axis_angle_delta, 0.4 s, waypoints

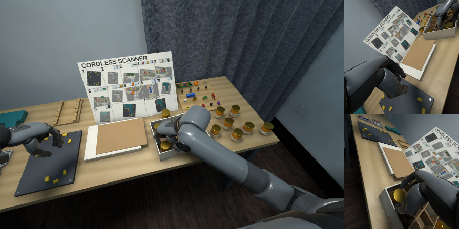R 460 -69 65, -4 3 -100, 76 65 -2, 23, tips 15 19 123, 26 72 124, 6 45 63, -14 43 56. L 465 305 164, -2 1 -100, -87 50 2, 20, tips 16 -29 123, 25 -65 125, 6 -65 125, -13 -40 67. Base. Camera 127 -18 611, 66 -15 -74, -22 -97 0

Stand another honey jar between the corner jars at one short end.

right position: 0.3 -3.1 4.0; rotation: -0.15 0.29 0.95 0.7; gripper: 2.8; thumb: 0.1 -0.3 0.0; index: 0.0 0.3 0.0; middle: 0.0 -0.1 0.5; ring: 0.0 -0.2 0.5
left position: -0.1 0.0 0.1; rotation: -0.17 0.06 -0.98 0.3; gripper: 1.9; thumb: 0.0 -0.1 0.0; index: 0.0 0.0 0.0; middle: 0.0 0.0 0.0; ring: 0.0 0.0 0.0
base: 0.0 0.0 0.0
